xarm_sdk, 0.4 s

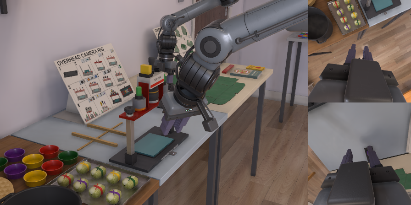R 517 -384 905, 6 13 -99, 90 -44 0, 48. L 376 422 1076, 33 -46 -83, -81 -58 0, 25. Base. Camera 266 1311 1480, 16 -92 -35, -99 -17 0
right.set_servo_cartesian([516.7, -384.3, 904.9, -179.9, -8.0, 63.7])
right.set_gripper_position(435)
left.set_servo_cartesian([376.2, 422.1, 1075.7, -179.9, -34.1, -54.5])
left.set_gripper_position(230)
base.move(0.0, 0.0, 0.0)

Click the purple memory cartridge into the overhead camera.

right.set_servo_cartesian([527.8, -445.7, 853.8, -180.0, -0.2, 70.3])
left.set_servo_cartesian([375.9, 422.2, 1075.7, -180.0, -34.2, -54.5])
base.move(0.2, -0.3, 0.0)
